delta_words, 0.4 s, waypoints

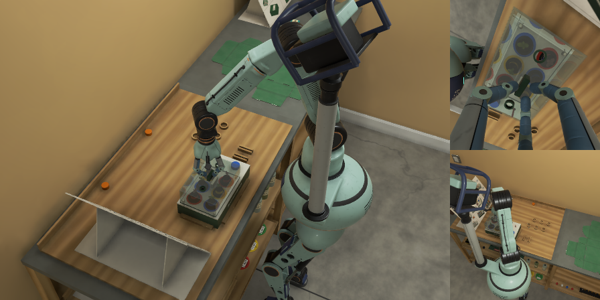R -32 1282 1122, 5 100 -3, -90 6 44, 21, tips 0 -21 147, 14 9 145, -15 10 146. Base. Camera 2313, 1 72 69, 100 -2 0

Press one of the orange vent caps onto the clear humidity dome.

R left 18 up 24 away 24 ccw 9 tipleft 1 open 4t500500500i504501501m497501501 B500500500
